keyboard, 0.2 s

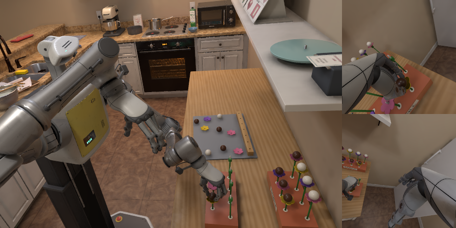R -122 430 575, 0 100 0, 81 0 -59, 104, tips 9 -10 133, 25 112 135, 7 113 135, -11 113 131. L 81 843 700, 0 100 0, -87 0 49, 21, tips 15 -29 134, 27 -65 136, 7 -66 134, -12 -47 60. Base. Camera 1776, -6 53 85, 99 11 0

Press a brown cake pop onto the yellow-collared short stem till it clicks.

R> a1 L> a1 r13 s1 x15 thumb -1 5 1 index 1 -2 1 middle 0 -3 1
